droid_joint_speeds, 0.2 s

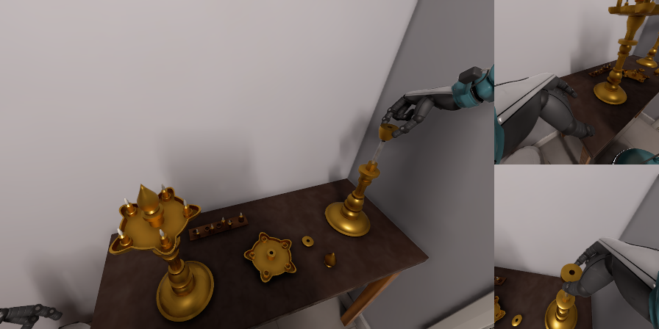R joints 46 61 12 74 73 -92 11, 500 -543 389, 13 49 -86, 97 -26 0, 24, tips 15 19 124, 15 71 125, 7 45 62. L joints -16 53 13 107 101 -59 -9, 362 315 149, -18 -65 -74, -96 26 0, 48, tips 15 -4 125, 15 -90 126, 6 -44 74. Torso joints 323. Base. Head -18 38. Camera 145 -27 652, 75 -24 -62, -31 -95 0

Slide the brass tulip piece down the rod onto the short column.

[-0.20, -0.05, 0.11, 0.04, -0.01, 0.09, -0.05, 0.91, 0.000, 0.000, 0.000, 0.000, 0.000, 0.000, 0.000, 0.000, 0.000, 0.00, 0.00, 0.00, 0.00, 0.00, 0.00, 0.00, 0.50, 0.000, 0.000, 0.000, 0.000, 0.000, 0.000, 0.000, 0.000, 0.000, 0.000, 0.000, 0.000, 0.00, 0.00, 0.00]
